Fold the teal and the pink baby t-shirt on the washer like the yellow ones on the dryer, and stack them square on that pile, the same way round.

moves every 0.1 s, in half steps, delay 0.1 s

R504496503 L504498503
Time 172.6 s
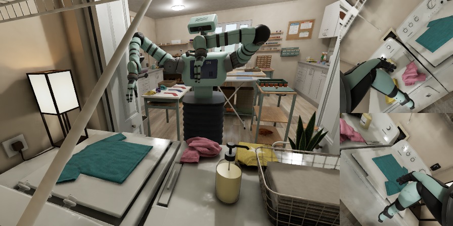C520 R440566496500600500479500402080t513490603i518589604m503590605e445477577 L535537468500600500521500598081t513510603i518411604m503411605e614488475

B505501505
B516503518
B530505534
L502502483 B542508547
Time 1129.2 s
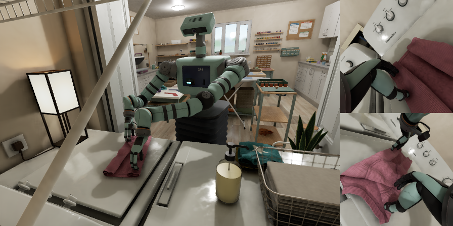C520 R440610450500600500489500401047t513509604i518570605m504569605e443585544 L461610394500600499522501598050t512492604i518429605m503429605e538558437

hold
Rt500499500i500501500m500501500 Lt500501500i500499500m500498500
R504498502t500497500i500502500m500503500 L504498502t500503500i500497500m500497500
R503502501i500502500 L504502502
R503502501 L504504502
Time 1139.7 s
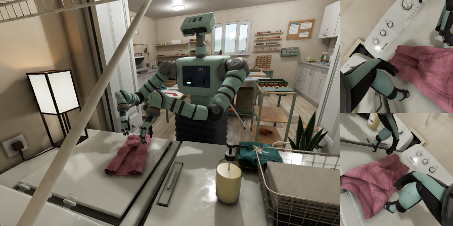C520 R436601453509600496505496400046t513510604i518569605m503568605e438579546 L468599428498600497543504590051t513492604i518429605m504429605e550575439

R488492511496492498500 L518488544500518500500
R491494511499494498500 L513494540498518501500
R494496509499494498500 L508496536498516501500
R497498509 L506496533498514501500
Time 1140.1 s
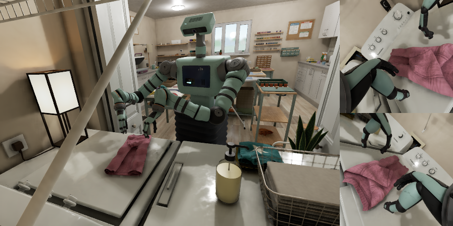C520 R433599455511599494510493401046t513510604i518569605m503568605e437578549 L471598436497600496556505583051t513492604i518429605m504429605e554579440

R497498509499496498500 L504498531498514501500
R498496508 L502498528498512501500
R499496506500498500500 L501498526498510501500
R499496506502496499500 L502496523498510501500
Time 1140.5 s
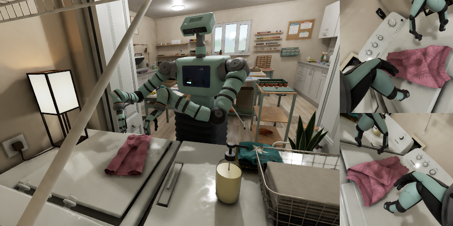C520 R432600456513599494512492401046t513510604i518569605m503568605e436577550 L471598443496600495563507577051t513492604i518429605m504429605e555580441

R501496504 L501496519500508500500
R502498503
L502498503
hold
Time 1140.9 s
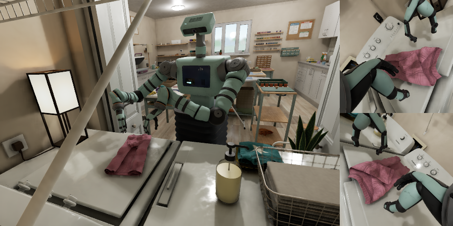C520 R432600457513599495514493401046t513510604i518569605m503568605e436577551 L470597446495600495567507574051t513492604i518429605m504429605e555581441

hold
R507496503t500502500i500497500m500498500 L502496506501502502500t500496500i500503500m500503500
R509496506498498501500t500506500 L500498510t500495500i500505500m500505500e497494495
R511498509t500502500i500498500 L497498514498504501500i500505500m500505500
R513498508498498501500t500506500i500497500m500498500 L497498514498506501500t500497500i500502500m500501500
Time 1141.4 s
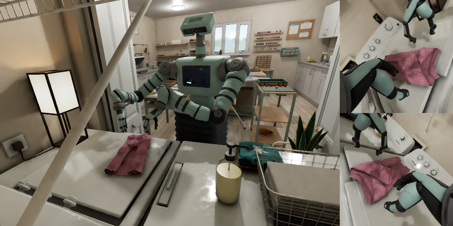C520 R432600458513599494515493401042t513512604i518567605m503567605e436577551 L470598447495600495567507573046t513490604i518431605m504431605e555580441

R514500510t500499500i500499500m500499500 L496500515500506500500t500489499i500506499m500503499
R514502510498498501500i500501500 L497502517500506500500t500498500i500502500m500501500
R514502510497498499500i500501500 L495504518500506500500t500502500i500499500
R512504511497496499500 L495504518500506500500i500498500
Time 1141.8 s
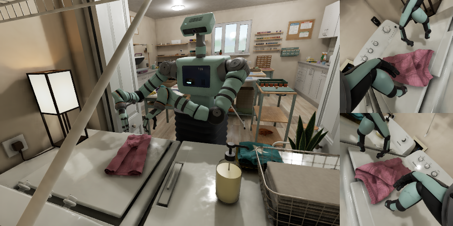C520 R435600460512599493516491402039t513514604i518566605m504566605e437578554 L469598450495600495571508570034t513482604i518437605m504434605e554580441

R514504510 L496506515500506500500i500499500
R514506510498498501500e512512506 L497508514500506500500
R511508509498498501500e512514506 L497508514501508502500
R509506506498498501500 L499510513501508502500
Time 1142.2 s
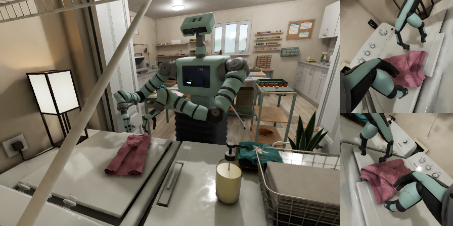C520 R437602462513599492518490402041t513513604i518566605m504566605e439580556 L467600454495600495574507567040t513487604i518435605m504434605e553580442

R509510506 L500512510500506500500
R509512506 L498512508500504500500
R508514504 L498516508
R507516503 L500520507
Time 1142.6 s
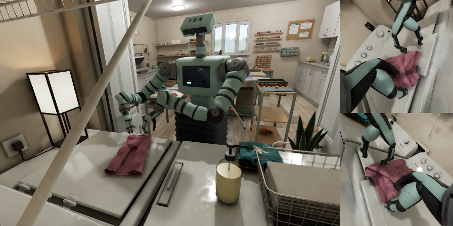C520 R438605463512599491519489402041t513513604i518566605m504566605e441582558 L466603456494600495577507563040t513487604i518435605m504434605e553580442

R507516503 L501520504500502500500
R507514503 L499518503
R504512502 L501516502
R503508501 L502512503
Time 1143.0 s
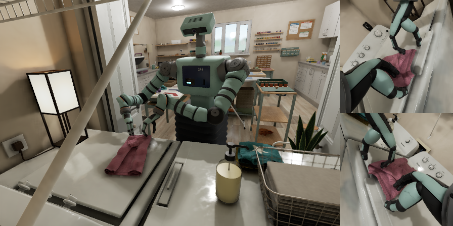C520 R439609464512599491519489402041t513513604i518566605m504566605e443584559 L465608457494600495578507563040t513487604i518435605m504434605e553581443

R503504501 L502506503
L503500501
hold
hold
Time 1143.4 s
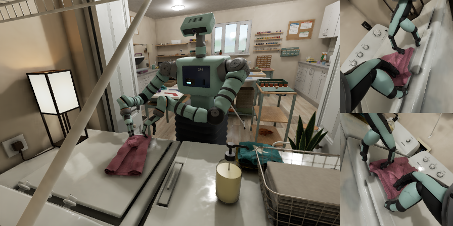C520 R439611464512599491519489402041t513513604i518566605m504566605e443585559 L465611458494600495578507563040t513487604i518435605m504434605e554581443

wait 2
R503498501 L503498501
R503500501 L503502501
R504502499 L503504501
R504502499 L503504501
R503502501 L503504501
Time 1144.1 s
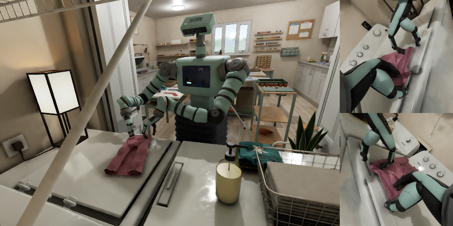C520 R439611463512599491519489402041t513513604i518566605m504566605e444585559 L465611458494600495578507563040t513487604i518435605m504434605e554581443

R503502501 L503504501
R503502501m500501500 L503504501
R503502501
R503504501
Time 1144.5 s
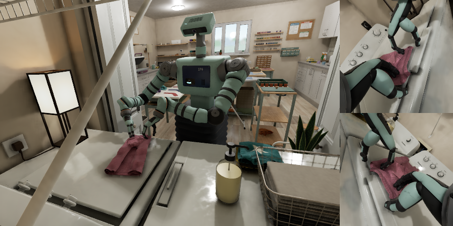C520 R440612463512599491519489402041t513513604i518566605m504566605e444585559 L465612458494600495578508563040t513487604i518435605m504434605e554581443

L502502499
Rt500499501 L502504499m500501501
R503502501
hold
hold
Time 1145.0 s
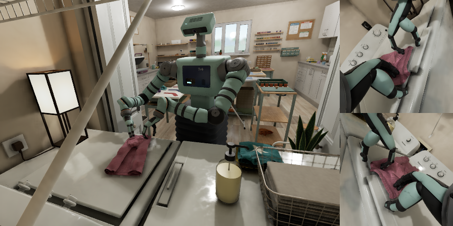C520 R440612464512599492519489402040t512513605i518566605m504566605e444585559 L465613457494600495578508563040t513487604i518435605m504435605e554581443

Rt500505500i500495500m500495500 Lt500495500i500505500m500505500
R503502498497498499500 L502502499500500500500
Ri500495500m500495500
R503502498496500498500t500501500i500495500m500495500 L502500499501500502500t500496500i500504500m500504500
Ri500495500m500495500 L502500499499500503500i500504500m500504500
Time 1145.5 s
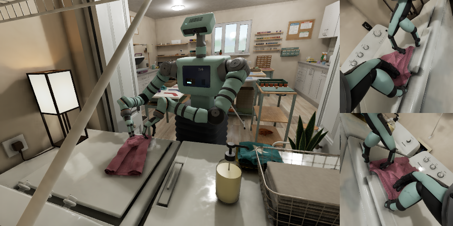C520 R440612463512599491519489403036t513513605i518561605m504562605e444585559 L465612457493600494578509562032t513483604i518438605m504438605e554581443

R503500498497500499500i500495500m500495500 Lt500497500i500504500m500504501
R503500498496500501500i500495500m500495500 L500502500498500501500t500496500i500505500m500504501
R503502498494500499500i500495500m500495500 L500502500499500503500m500504500
R503502498i500495500m500495500 L503502501499500503500t499496500i500505500m500505500
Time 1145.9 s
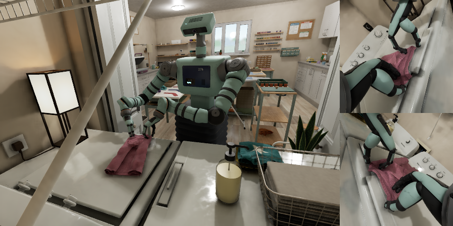C520 R440612463513599489519487403031t513512605i518555605m504557605e444586559 L465612457491599493577511562025t513480604i518443605m504442605e554581443

R503500498496500498500i500495500m500495500 L503502501t499496500i500505500
R502500496494500499500i500494500m500495500 L502502499498500501500t500496500i500505500m500504500
Ri500494500m500495500 Lt500501500i500506500m500504500
R503502498497500499500i500494500m500495500 L502502499499500503500i500506500m500504501
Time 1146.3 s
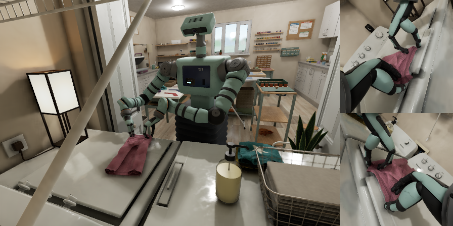C520 R440612463513598486519484403027t513510605i518549606m504551605e445586559 L465612457489599492577513562018t513477605i518447606m504446605e554582443

R502502496496500498500i500494500m500495500 L499502498i500507500m500504501
R502500496494500499500i500494499m500494500 L501504497498500501500i500507499m500505500
Ri500494498m500494499 L502504499498500501500i500508499m500505500
Rm500494499 Li500508499m500505500
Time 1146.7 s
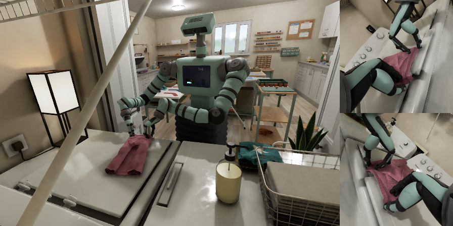C520 R440611462514598484519482403022t513509605i518543606m504545606e446587560 L464612457488599491577515562015t513479605i518453606m504451605e555581442

R503502498497500499500t500508500i500499500m500499500 Li500507498m500505500
R503500498t500516498i499496498m500498498 L502502499m500505500
Rt501526495i498490495m500495497 Lt500497500i499500500m500499500
Rt502532492i498486493m500493496 Lt501488497i499504498m500501499
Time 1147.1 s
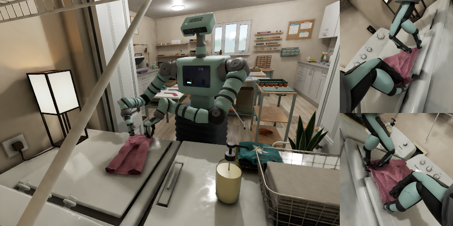C520 R440611463514598484519481404017t513510605i517538604m504541605e446587560 L464612457487599490577516562008t513479605i518460605m504457605e555582442

Ri498491495 Lt502479494i498509496m500504498
Rt502530492i499495497m501495499 L503500498t502474491i498513494m500507497
Rt501530492m501496500
Li500512494m500505498
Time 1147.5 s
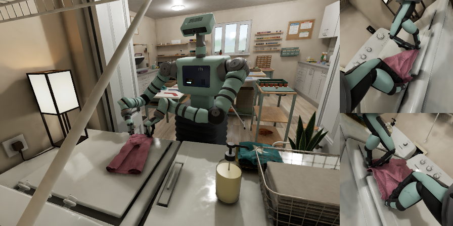C520 R440612464514598484518481404001t514516605i515526598m504534601e446587560 L464612458488599490577516562001t513475604i516462604m504459603e555582443

Rt501530491 Lt502475490i498513493m501505498
Lm501506498
R505496489 L502498496
R504492492 L505494497
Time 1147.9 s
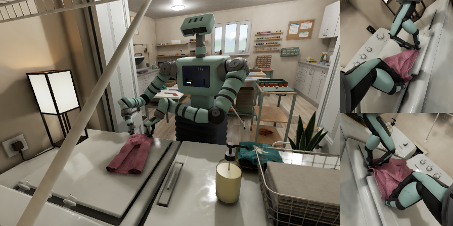C520 R440612464514598484518481403000t515517605i516526598m504531602e446587560 L464612457488599490577516562000t514475604i518463604m504461603e555582442

R505488497t500530491 L507490500t502475491
R505486497 L506490501t501482495i498509496m499503499
Rt501521493i499495497 L504492502498502501500t500487497i499506497m499502500
Rt501513496i500498499m500502501 Lt500486496
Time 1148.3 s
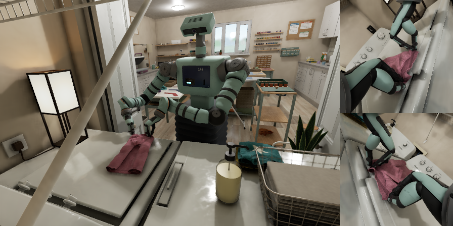C520 R440610463514598483519481404000t513526604i517531601m504531602e446587561 L465611457488599491577515562000t514474605i518462604m504461604e555582443

Rt501508497i500500501m500503501 L502496506
hold
hold
hold
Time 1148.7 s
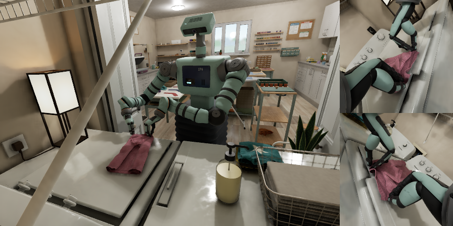C520 R440610464514598483519480404000t512526604i517532602m504534603e446587561 L465611458487599490577516561000t514474605i519462604m503460605e555582443

R502492499t501508498i500501501m500502501
R500486500t501502499i502513504m499511503
R497482502t500492500i503525505m499520503
R497480502t500487501i502531504m499527502
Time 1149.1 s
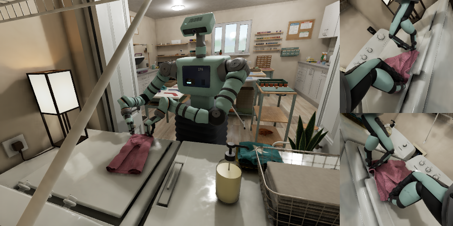C520 R440609463514598483519480404000t512526604i517535603m504538604e445586561 L465611457487599490577516561000t514474605i519462604m503460605e555582443

R500482500i499520500m500519500
R500486500500498500500i498511499m500512499
R502492499501494502500i499504499
R502496499502492503500
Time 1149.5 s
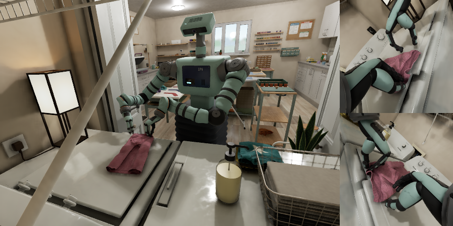C520 R439606463514598483519480404036t512514605i518563606m503563605e444585561 L465611457487599490577516561000t514474605i519462604m503460605e555582443

R502496499502490503500
R503496498501488504500
R504496499501488504500
R504496499502488503500
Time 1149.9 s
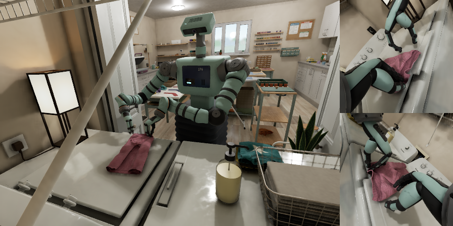C520 R439606463513598485527482405039t512513605i518565605m503565605e442583560 L465611457487599490577516561000t514474605i519462604m503460605e555582443

R503496498502488503500
R503496498502488503500 L503498501
R504496499503488505500
R504496499503488505500
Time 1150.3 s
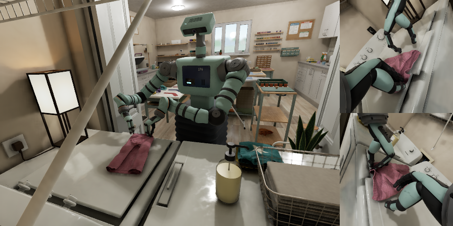C520 R439606463512599488536484408039t512513605i518565605m503565605e440581557 L465611457487599490577516561000t514474605i519462604m503460605e555582443

R504496499502488503500
R503496498501488504500
R503496498501488504500
R504498499502490503500
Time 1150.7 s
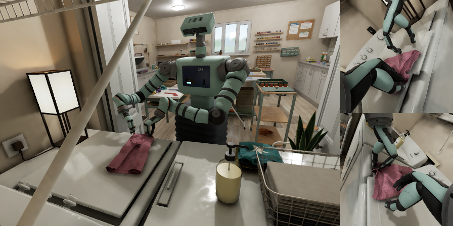C520 R439606462509599490545487412039t512513605i518565605m503565605e438580555 L465611457487599490577516561000t514474605i519462604m503460605e555582443

R506502501
R506506501
R503512501
R503514501
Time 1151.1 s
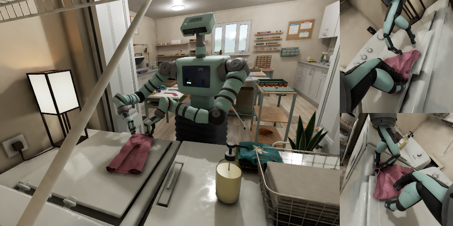C520 R440607462508599492549489414039t512513605i518565605m503565605e438580554 L465611457487599490577516561000t514474605i519462604m503460605e555582443

R503514501 L503498501
R503510501
R503504501
hold
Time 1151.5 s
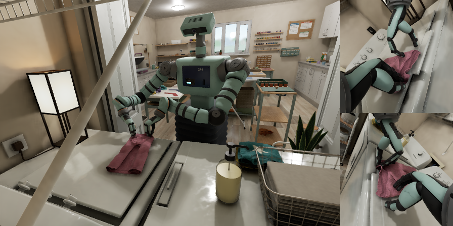C520 R440610462509599492549489414039t512513605i518565605m503565605e439581554 L465611457487599490577516561000t514474605i519462604m503460605e555582443

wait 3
R503498501
R504500499
R504502499
R503504501
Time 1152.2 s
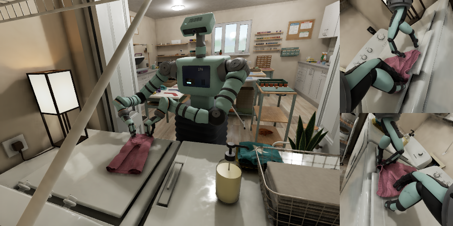C520 R440611462508599492549489414039t512513605i518565605m503565605e440581554 L465611457487599490577516561000t514474605i519462604m503460605e555582443

R503502501
R503502501
hold
R503502501
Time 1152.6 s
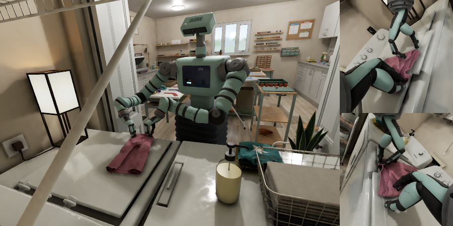C520 R440612462508599492549489413039t512513605i518565605m503565605e440582554 L465611457487599490577516561000t514474605i519462604m503460605e555582443

hold
hold
R503504501t501500500
hold
hold
R503502501t501500500
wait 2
R504502499499500498500t500505500i500495500m500495500
hold
R504502499496500498500i500495500m500495500
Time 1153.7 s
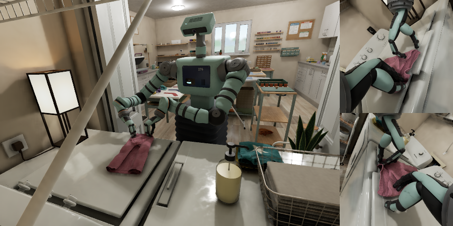C520 R440612462509599492549489414037t512513604i518563605m503563605e440582554 L465611458487599490577516561000t514474605i519462604m503460605e555582443

Rt500505500i500495500m500495500
R505502497496500498500t500505500i500495500m500495500
R505500497496500498500i500495500m500495500
R503500498496500498500t500506500i500494500m500495500
